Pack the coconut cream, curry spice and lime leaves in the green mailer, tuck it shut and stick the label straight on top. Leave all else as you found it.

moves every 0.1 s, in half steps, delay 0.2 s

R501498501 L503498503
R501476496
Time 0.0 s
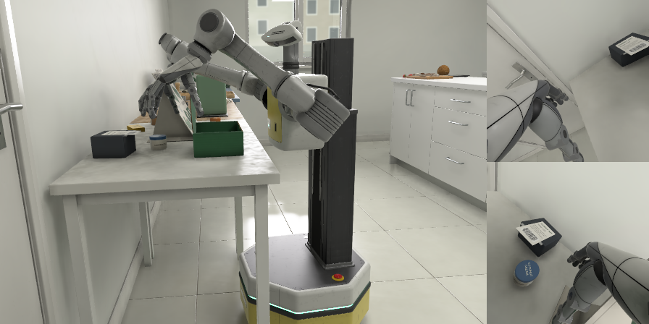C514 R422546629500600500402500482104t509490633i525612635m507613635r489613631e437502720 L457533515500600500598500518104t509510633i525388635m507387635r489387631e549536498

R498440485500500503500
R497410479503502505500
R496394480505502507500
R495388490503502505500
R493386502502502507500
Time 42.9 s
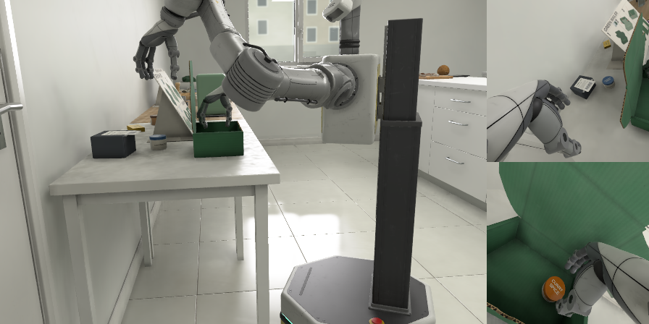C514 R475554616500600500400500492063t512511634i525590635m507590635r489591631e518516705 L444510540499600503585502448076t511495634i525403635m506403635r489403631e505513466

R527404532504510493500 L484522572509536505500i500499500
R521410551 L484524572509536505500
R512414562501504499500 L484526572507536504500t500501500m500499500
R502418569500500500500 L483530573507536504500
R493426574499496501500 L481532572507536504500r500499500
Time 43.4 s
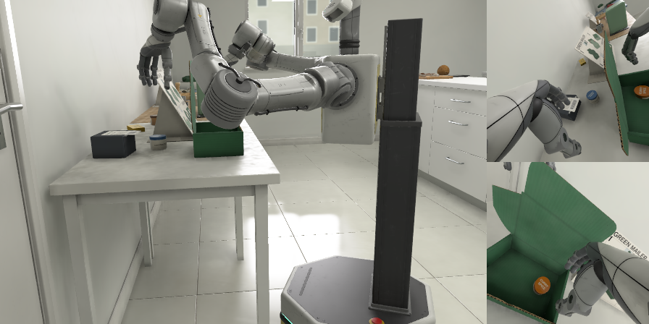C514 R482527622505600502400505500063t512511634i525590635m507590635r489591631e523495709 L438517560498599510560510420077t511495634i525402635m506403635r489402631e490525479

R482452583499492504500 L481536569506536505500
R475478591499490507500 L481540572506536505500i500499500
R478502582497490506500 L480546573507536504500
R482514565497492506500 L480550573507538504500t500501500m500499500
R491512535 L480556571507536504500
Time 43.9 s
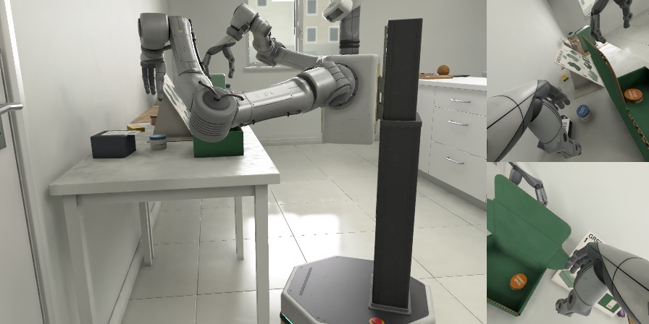C514 R478514641502600501400502495063t512511634i525590635m507590635r489591631e533494720 L433526578499599516533515407078t511496634i525402635m506402635r489401631e482533491

L478562569507536504500
R503498500 L477570568506536505500
L479574565506534505500
L482568556506526505500
L487556542504520504500
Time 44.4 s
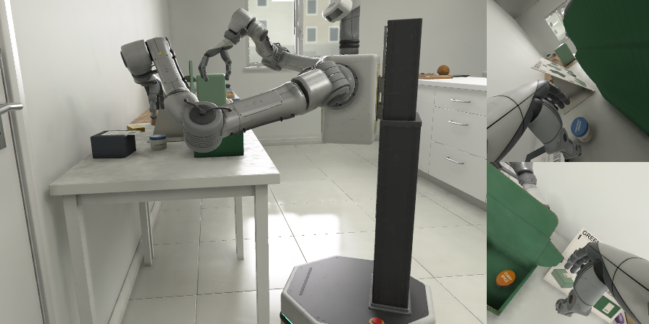C514 R475517649500600500400500492063t512511634i525590635m507590635r489591631e538499726 L426542597503598521499521402079t511497634i525401635m506401635r489401631e474543509

L494530522
L500508508501504501500
hold
hold
hold
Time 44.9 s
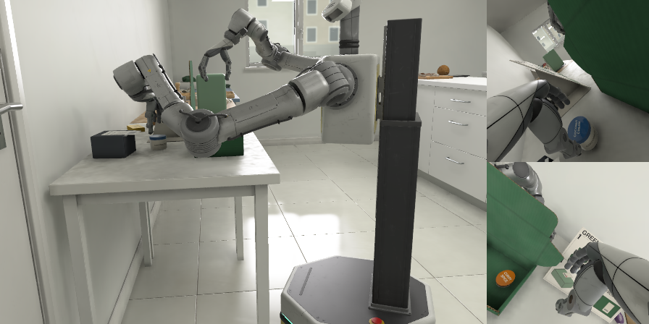C514 R475517650500600500400500492063t512511634i525590635m507590635r489591631e538498726 L423555606505597524483524405080t511497634i525401635m506401635r489401631e473548519

hold
L502530507i500501500r500501500
L501562511t500495500i500504500m500502500r500504500
L502574510t500499500i500502500r500502500
L502558504t501497500i500503500m500504500r500503500
L503534503t500494500i500505500r500501500
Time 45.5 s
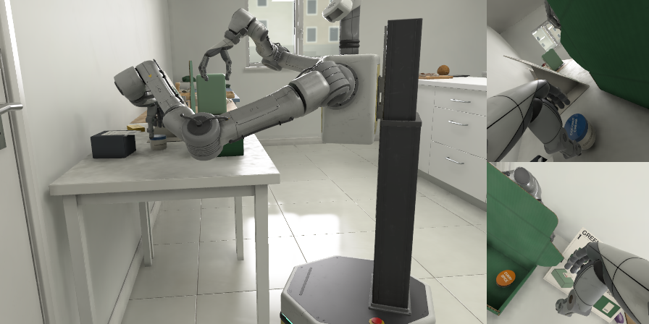C514 R475517650500600500400500492063t512511634i525590635m507590635r489591631e538499726 L423563608505597524483525405076t511495634i525404635m506402635r489403631e474554519

L503510500t501486500i500510500m500504500
Lt500500499i500499500m500501500
Lt500502500i500501500m500501500r500502500
Li500503500m500504500r500505500
Li500509500m500508500r500509500
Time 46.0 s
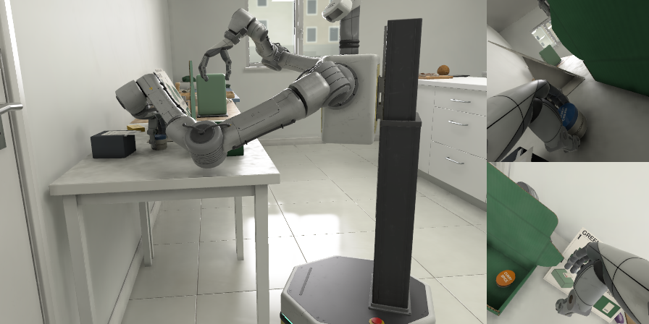C514 R475517650500600500400500492063t512511634i525590635m507590635r489591631e538499726 L423569608504597524483525405064t512488634i525409635m506406635r489405631e475556519

Li500510500m500510500r500510500
Li500499500m500511500r500511500
Lt500499500i501500500m500499500r500505500
Lt501490500i500504500m500500499r500504500
Lt501480498i499512499m500502499
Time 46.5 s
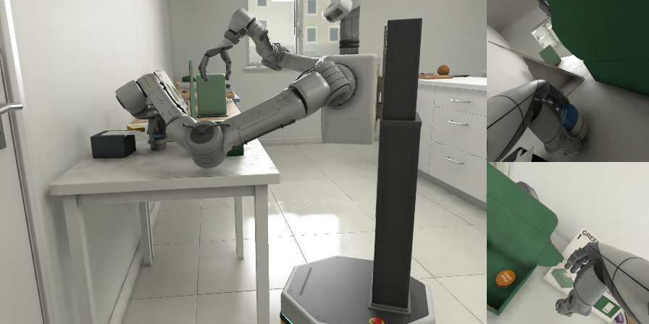C514 R475517650500600500400500492063t512511634i525590635m507590635r489591631e538499726 L423569608504597524483525405058t512491634i525417635m506416635r489416631e475556519

Lt502473496i498515498m500507499
Lt501475496i499514497m500507499
Lt502474495i499518496m500510498r500502500
Lt501474495i499519496m500511498r500504500
Lt501474495i498518497
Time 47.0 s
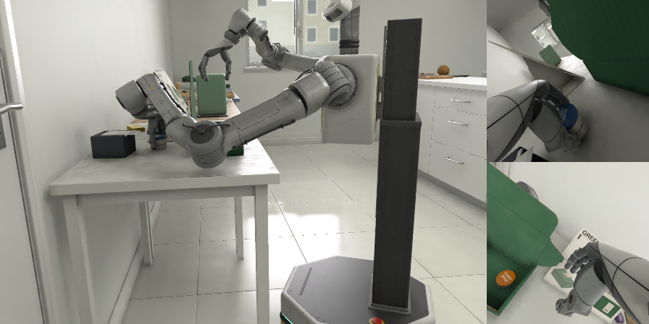C514 R475517650500600500400500492063t512511634i525590635m507590635r489591631e538499726 L423569608504597524483524405053t513485634i525417636m506416635r489420631e475556519

Lt501473495
Lt502473495m500509498
L503492500t502473495
L503464500t502473495
L504428498500498500500t502473495
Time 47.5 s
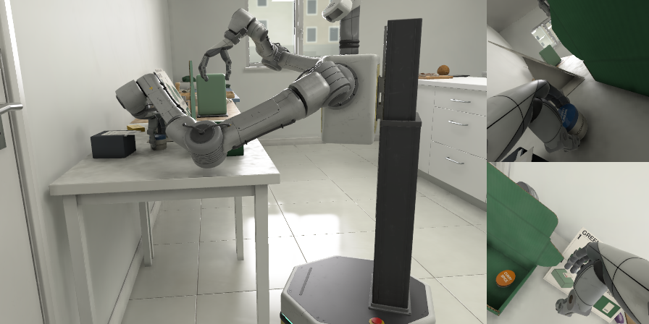C514 R475517650500600500400500492063t512511634i525590635m507590635r489591631e538499726 L423569608504597524483524405052t513486634i526418636m506417635r489424631e475556519

L508404488501492499500t502473495
L510396474503484497500t502473495
L507400456505478497500t501473495
L501410442505474497500t501473495
L494426425503470497500t501473495
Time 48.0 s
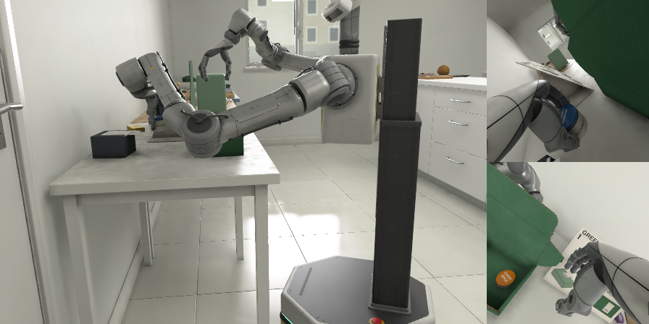C514 R475517650500600500400500492063t512511634i525590635m507590635r489591631e538498726 L424547603503596526493527404052t513486634i526419636m507417635r489424631e474547514

L490442413500468497500t501473495
L490462403497466500500t501473495
L492478401496466502500t501473495
L495492412495470503500t501473495
L498500434495476503500t501473495
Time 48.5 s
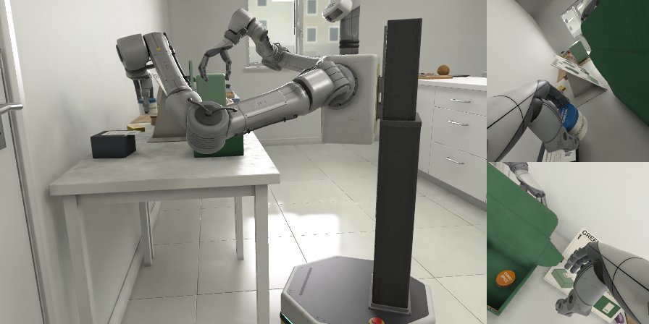C514 R475517650500600500400500492063t512511634i525590635m507590635r489591631e538499726 L421534580496596526522527406052t513486634i526419636m507417635r489424631e481541495

L499500465496486502500t501473495
L502498489t501473495
Lt501473495
Lt501473495
Lt501473495
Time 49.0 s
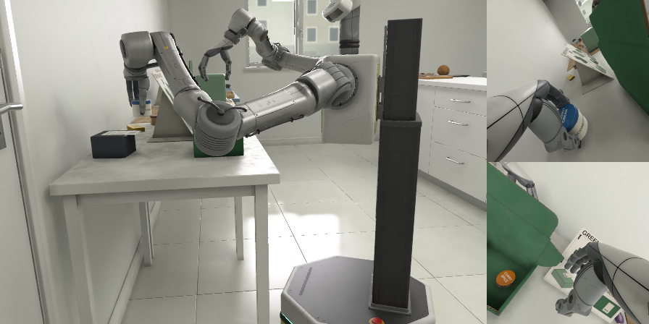C514 R475517650500600500400500492063t512511634i525590635m507590635r489591631e538499726 L420534570492597523532525409052t513486634i526419636m507417635r489424631e485540488

R503492500e500492500 L503488500t501473495e495494506
R503478500e500480500 L501476501t501473495e495482506
R504464501e499470499 L503462503t501473495e496468504
R504454501e499462499 L504452501t501473495e496458504
R504450501e499458499 L504448501t501473495e495456506
R503454503e499460499 L503452500t501473495e495458506
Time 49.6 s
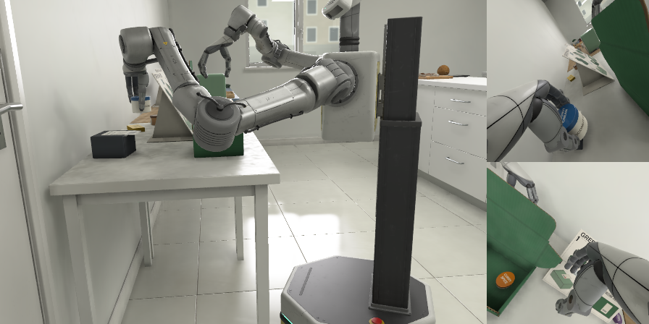C514 R475513649500600500400500492063t512511634i525590635m507590635r489591631e539494726 L420530570492597523532524409052t513486634i525419636m507417635r489424631e485537488

R501458501e499464499 L501456501t501473495e496460504
R501466501e497468500 L501462501t501473495e497464503
R504460501e497464500 L504458501t501473495e497462506
R504456501e497460500 L504454501t501473495e499458504
R504454501e499458499 L504452501t501473495e497456503
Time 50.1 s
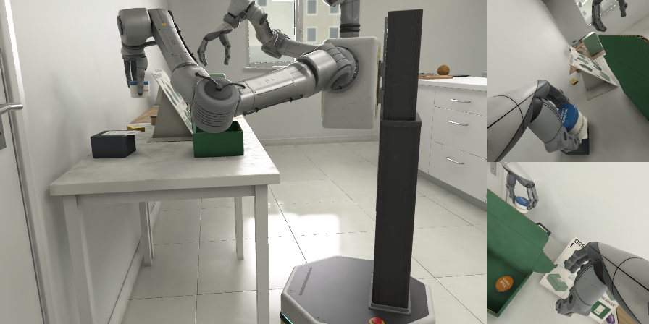C514 R475500650500600500400500492063t512511634i525590635m507590635r489591631e539481726 L420518570492597523532524409052t513486634i526419636m507417635r489424631e485523489

R504458501e499462499 L504456501t501473495e496458504
R504460501e499464499 L503458500t501473495e496462504
R501462501e497466500 L501460501t501473495e497464506
R501458501e497464500 L503456503t501473495e497460506
R504458501e497462500 L504456501t501473495e499458504
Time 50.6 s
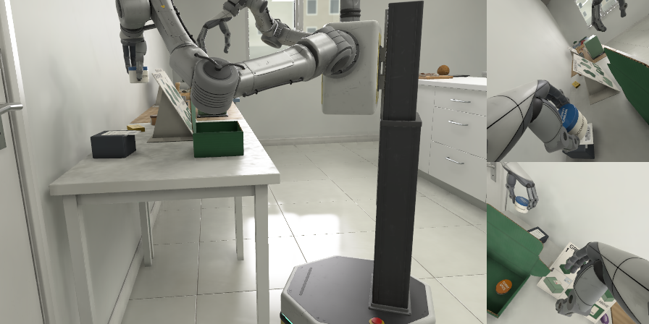C514 R475490649500600500400500492063t512511634i525590635m507590635r489591631e539472726 L420507570492597523532524409052t513486634i526419636m507417635r489424631e485514489

R504468501e499466501 L504466501t501473495e500464503
R504482501 L503480500t501473495e500482503
Lt501473495e499492501
Lt501473495
Lt501473495
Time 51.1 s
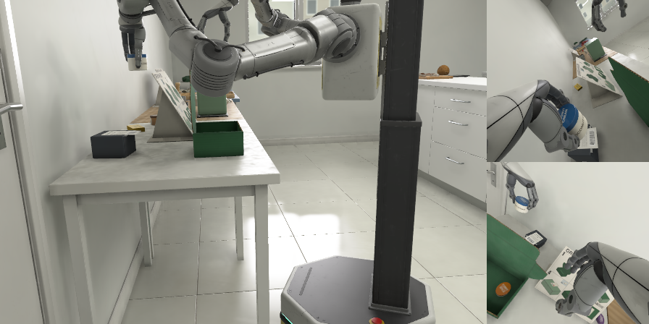C514 R475482649500600500400500492063t512511634i525590635m507590635r489591631e539463727 L420499570492597523532524409052t513486634i526419636m507417635r489424631e485505488

Lt501473495
R504496501 Lt501473495
R498500520 L502492513500502500500t501473495
R486508555501504501500 L500488533500506500500t501473495
R475516588503508503500t500499500i500501500m500501500r500501500 L499484552500508500500t501473495
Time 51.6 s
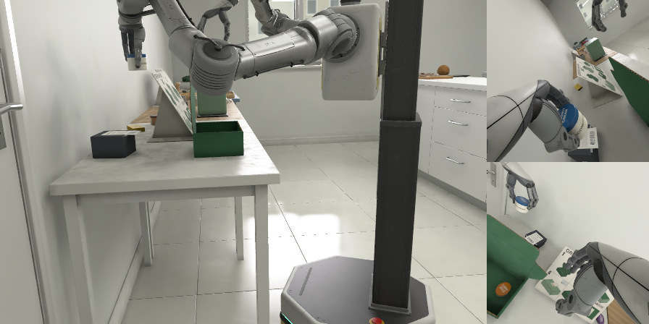C514 R475482649500600500400500492063t512511634i525590635m507590635r489591631e539463727 L420499570492597523532524409052t513486634i526419636m507417635r489424631e485505488

R473520605503510503500 L496480564499510501500t501473495
R475518609504510504500 L495476565499512501500t501473495
R479514610504510504500r500501500 L497476567500512500500t501473495
R486508611503510505500t500499500i500501500m500501500r500502500 L497476570501512501500t501473495
R495504614503512505500 L495476571501512501500t501473495
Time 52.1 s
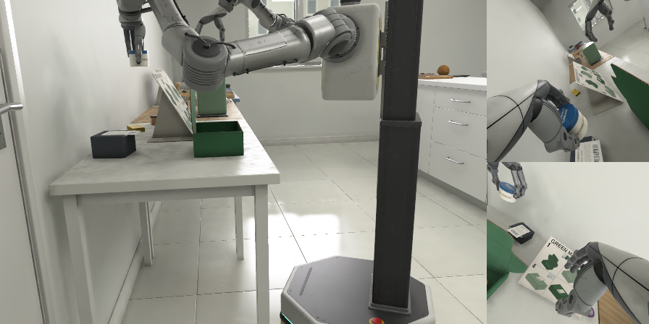C514 R468486671498600502400498498064t512511634i525591635m507591635r489591631e548468735 L419496583494597523525524406052t513486634i525419636m507417635r489424631e478503498

R503498613503512505500t500498500i500502500m500502500 L495474571500512500500t501473495
R511492614503512505500 L495476571500512500500t501473495
R522486611503512505500t500498500i500502500r500501500e564494525 L495476568500512503500t501473495
R534480609503514505500e571486523 L495476568500512503500t501473495
R545472602503514505500t500498500m500502500r500502500 L497476567501510501500t501473495
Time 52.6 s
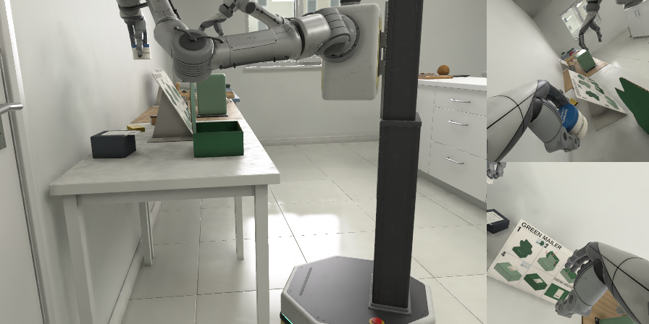C514 R466487701495600505400494508067t512509634i525593635m507593635r489593631e563471743 L417490602497597524514524404052t513486634i525419636m507417635r489424631e470497515

R553468596500514506500i500501500 L498478562501510501500t500473495
R556468588500512506500 L496480555501510501500t500473495
R555470573500510506500i500501500r500501500 L496482547501508501500t500473495
R542478549500508503500 L499488531500504500500t500473495
R520488520 L501494511500502500500t500473495
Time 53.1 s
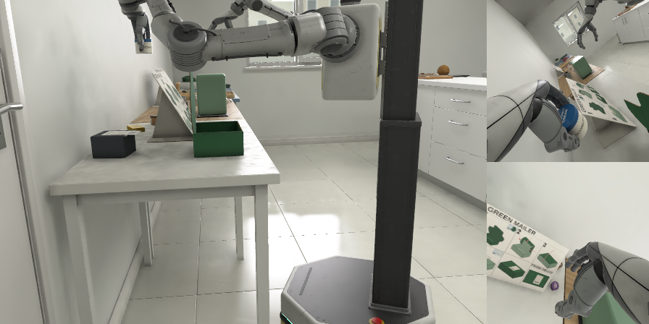C514 R479480730490599507403489520071t512507634i525594635m507595635r489595631e589466749 L415485620499597524503524403052t513486634i525419636m507417635r489424631e465490535

R504494501 Lt500473495
L500498494501500501500t500473495
Lt500473495
Lt500473495
Lt500473495
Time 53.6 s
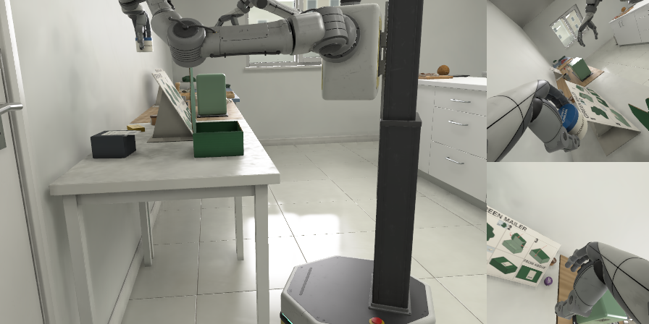C514 R482478735489599507403488523071t512507634i525595635m507595635r489596631e592465749 L414484623500597524502524403052t513486634i525419636m507417635r489424631e465489537

R504498496 L504496496t500473495
R504498493 Lt500473495
Lt500473495
Lt500473495
Lt500473495
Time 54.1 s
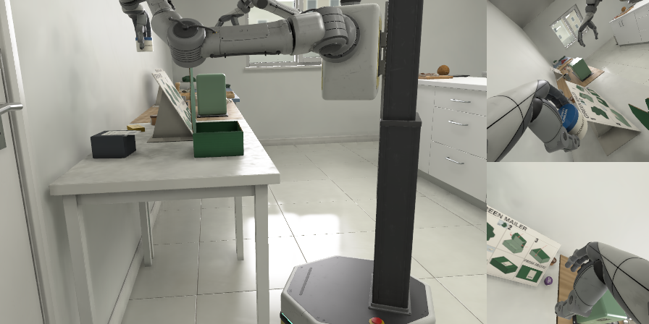C514 R483478735489599507403488523071t512507634i525595635m507595635r489596631e592465749 L415484623499597524502524403052t513486634i525419636m507417635r489424631e465489536

Lt500473495
Lt500473495 B500497504
Lt500473495 B499491511
Lt500473495 B498483518
Lt500473495 B498476526
Lt500473495 B497469533
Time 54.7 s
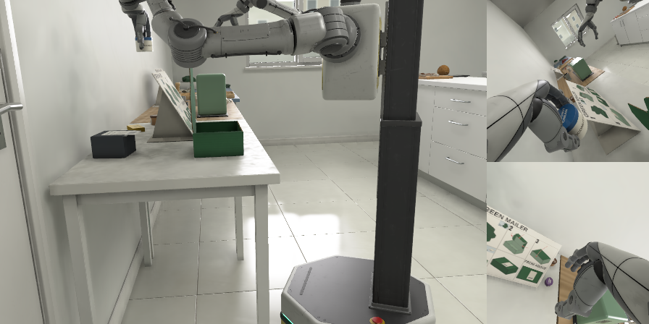C514 R480478733489599507403488521071t511507634i525595635m507595635r489596631e589465752 L415484621499597524504524403052t513486634i525419636m507417635r489424631e468489536

Lt500473495 B497463540
Lt500473495 B497457547
Lt500473495 B497452554
Lt500473495 B496447560
Lt500473495 B496442565
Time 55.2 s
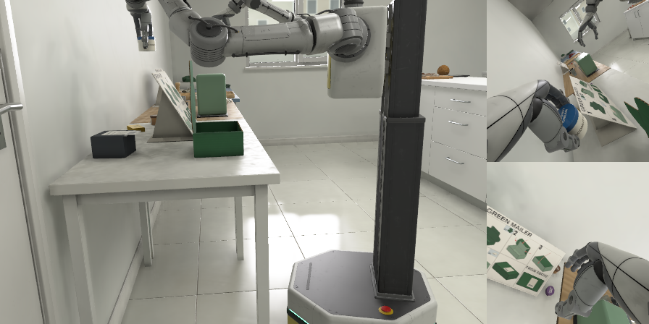C514 R469478733488599506401488507071t511507634i525595635m507595635r489596631e572465767 L420484612496597524517524405052t513486634i525419636m507417635r489424631e486489535

Lt500473495 B496437569
R503498503 Lt500473495 B497434573
Lt500473495 B497431576
Lt500473495 B497429579
Lt500473495 B496427580
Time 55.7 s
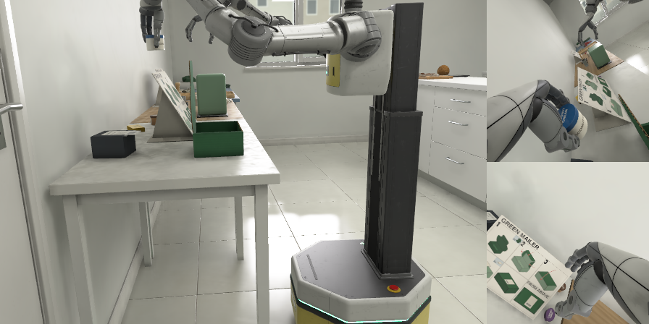C514 R452477727487599503402488485071t512507634i525595635m507595635r489596631e546465782 L430484598490597522538524411052t513486634i525419636m507417635r489424631e509489537

Lt500473495 B496427581
Lt500473495 B497426581
Lt500473495 B497427581
Lt500473495 B497428580
Lt500473495 B497430577
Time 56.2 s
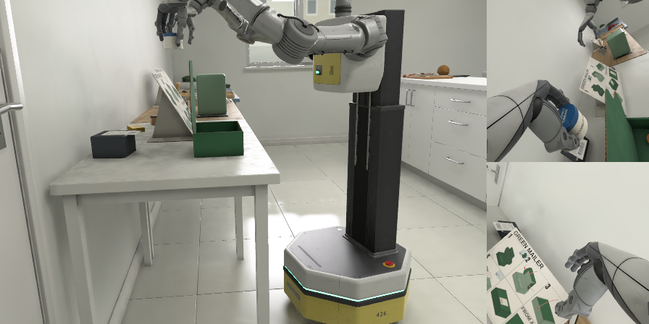C514 R431477714487599499411488457071t512507634i525595635m507595635r489596631e505465794 L448484584484597518563524426052t513486634i525419636m507417635r489424631e542489549

Lt500473495i498517496 B496432575
Lt500473495 B496436571
Lt500473495 B497440567
Lt500473495 B497445561
Lt500472495 B496450556
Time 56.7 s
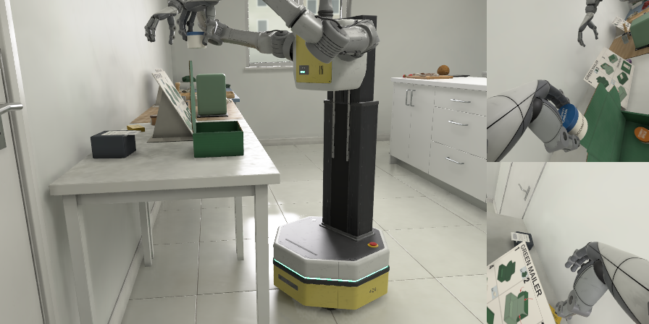C514 R415478696488599495426488433071t512507634i525595635m507595635r489596631e465465794 L468484577480597513581524446052t513486634i525419636m507417635r489424631e568489569

Lt500472495 B497455550
Lt500472495 B497461543
Lt500472495 B497467537
Lt500472495 B497473529
Lt500472495 B498480522
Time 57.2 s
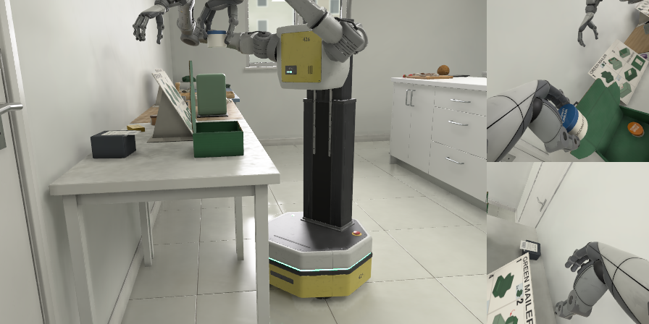C514 R407478681489599493441488420071t512507634i525595635m507595635r489596631e437465787 L482484574478597509590524463052t513486634i525419635m506417635r489424631e582489586

Lt500472495 B499488514
Lt500472495
Lt500472495
Lt500472495
Lt500472495
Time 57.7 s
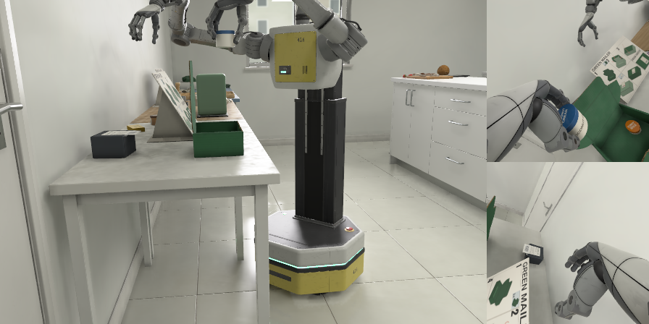C514 R405478675490599492447488416071t511507634i525595635m507595635r489596631e427465783 L488484574477597507592524470052t513486634i525419635m506417635r489424631e587489593

Lt500472495
Lt500472495
Lt499472495
Lt499472495
Lt499472495
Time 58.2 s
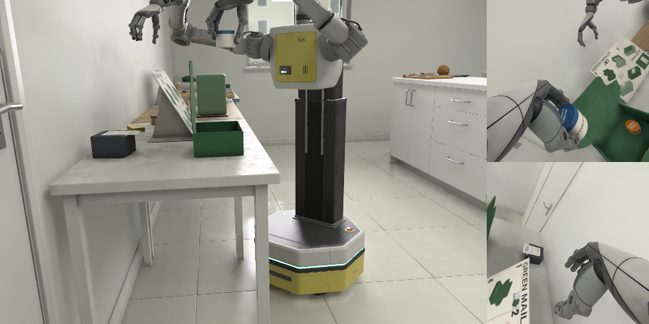C514 R405478675490599492447488416071t512507634i525595635m507595635r489596631e427465783 L488484574477597507592524470052t513486634i525419635m506417635r489424631e587489593

Lt499472495
Lt499472495
R497494516500502500500 L504512504t499472495
R480484546497506500500 L505544507t499472495
R467474575494510500500 L506576511499498501500t499472495
R464468594493512499500 L505594518t499472495
R468468605493512499500 L501602523t499472495
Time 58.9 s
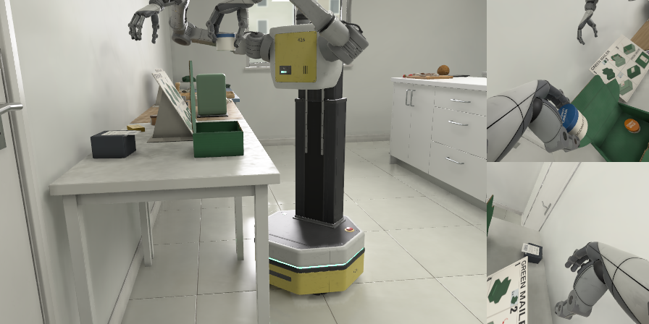C514 R403477679490599492445488417071t512507634i525595635m507595635r489596631e429464787 L488488575477597507592524470052t513486634i525419635m506417635r489424631e588492593

R472472609491514498500 L494604524500498500500t499472495
R476480610490514496500 L490604526t499472495
R478490612490516496500 L486602528t499472495
R483502606491516495500 L482602527t499472495
R488516588490514493500 L477602523501498501500t499472495
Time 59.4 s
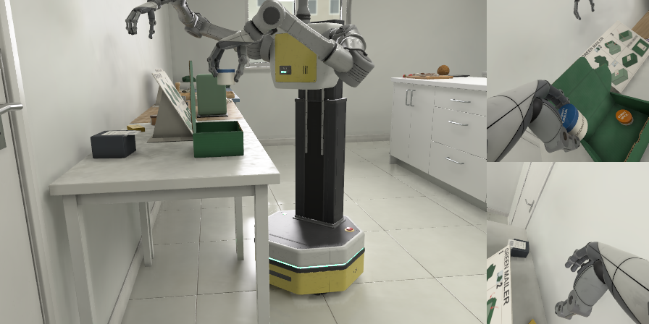C514 R394470706490598485436482425071t511507634i525595635m507595635r489596631e444453812 L487515580477597506593524471052t513486634i525419635m506417635r489424631e594511596

R492518560491510495500e549476533 L475594516t499472495
R496510529497504497500 L478580510t499472495
L485556505500500500500t499472495
L496526502t499472495
L501504501t499472495
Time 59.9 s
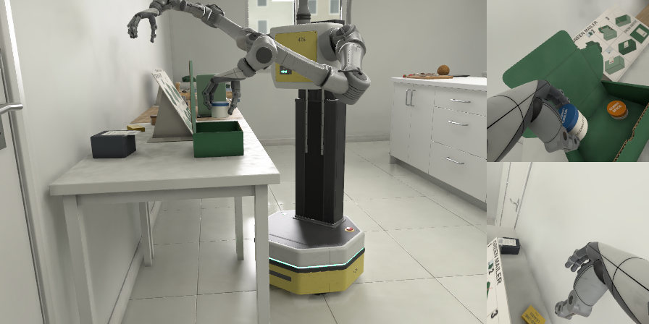C514 R390473725493597479428480434071t511507634i525595635m507595635r489596631e462442826 L480542585477597507593525472052t513486634i525419635m506417635r489424631e592527602

Lt499472495
Lt499472495
Lt499472495
L503496500t499472495
R504500498 L503496497t499472495
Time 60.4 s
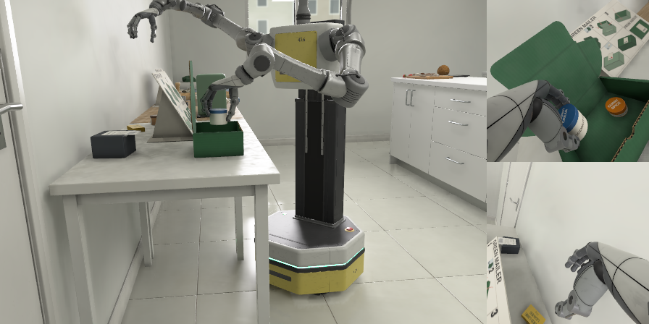C514 R390473725493598479428480434071t511507634i525595635m507595635r489596631e462442826 L479545586476597507593525472052t513486634i525419635m506417635r489424631e592527603

Lt499472495
Lt499472495
Lt499472495
Lt499472495
L503500500t499472495
L503522500t499472495
L501546501t499472495
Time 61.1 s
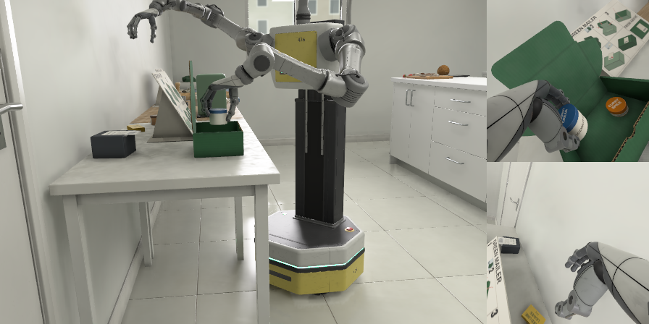C514 R390473725493598479428481434071t511507634i525595635m507595635r489596631e462442826 L479544585477597507593524472052t513486634i525419635m506417635r489424631e591527602

L501562501t499472495
L503568500t499472495
L504566501t499472495
L503556503t499472495
L503540500t499472495
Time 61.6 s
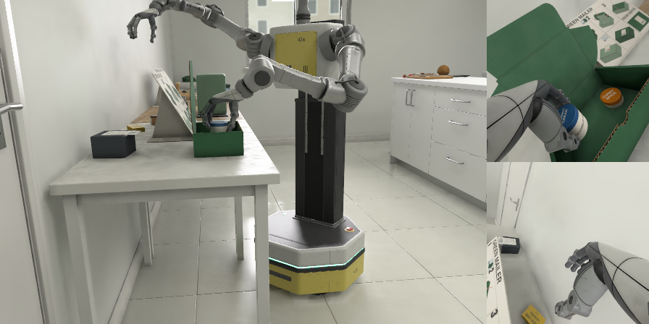C514 R390473725493598479428480434071t511507634i525595635m507595635r489596631e462442826 L479557585477597507593524472052t513486634i525419635m506417635r489424631e592533605

L501526501t499478496i499513497m500507498
L503514503t499491499i500505499m500503499
Lt500501500i500499500m500499500
Lr500499500
L503496500i499499500m500499500r500498500
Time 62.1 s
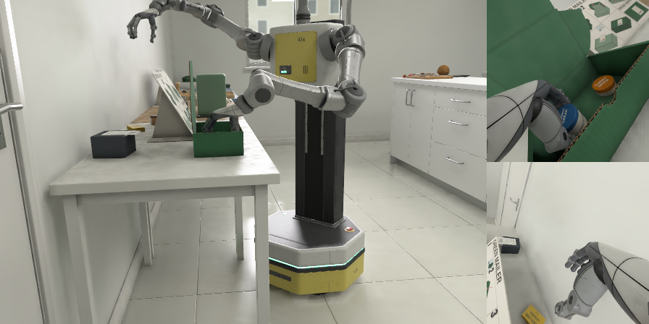C514 R390473725493598479428481434071t511507634i525595635m507595635r489596631e462442826 L479568585477597507593524472053t512487634i526419635m507417635r489424631e592537608

Lt500501500i500499500m500499500
Lt500502500i500497500m500497500r500497500
Lt499505500i500492500m500493500r500492500
Li499489500m500493500r500488500
Lt500501500i499493500r500488500
